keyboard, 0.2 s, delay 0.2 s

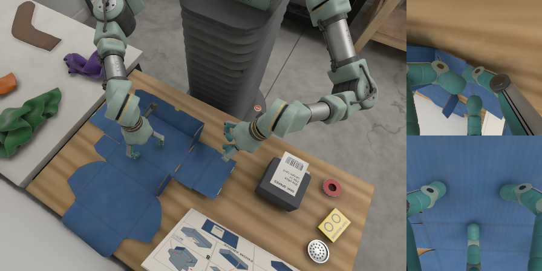R -209 715 306, -1 100 0, 49 1 -87, 73, tips 0 -48 146, 37 23 145, -37 20 146. L 69 685 278, -47 88 4, 88 47 -8, 16, tips 0 -9 141, 17 -10 108, -17 -9 109. Base. Camera 731, -1 90 43, 100 1 0

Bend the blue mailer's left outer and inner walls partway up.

R> x15 L> x6
